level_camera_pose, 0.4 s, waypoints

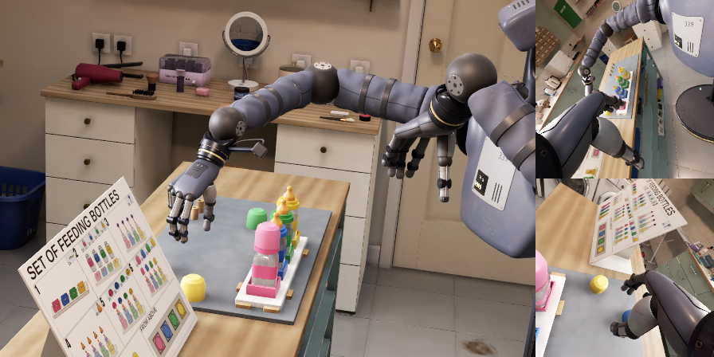R -99 666 1647, 0 100 0, -60 0 -80, 62, tips 14 8 124, 24 85 126, 6 85 126, -10 41 66, -22 39 59. L 285 442 1361, 0 100 0, 36 0 -93, 96, tips 15 12 123, 21 -106 124, 4 -106 125, -13 -107 122, -28 -104 102. Camera 784, 2 32 95, 100 -7 0
R475666662500600500440500420062t500500500i500500500m500500500r500500500l500500500 L571610590500600500536500407096t500500500i500500500m500500500r500500500l500500500

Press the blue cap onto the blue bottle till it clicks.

R454677670499600500435500424062r500499500
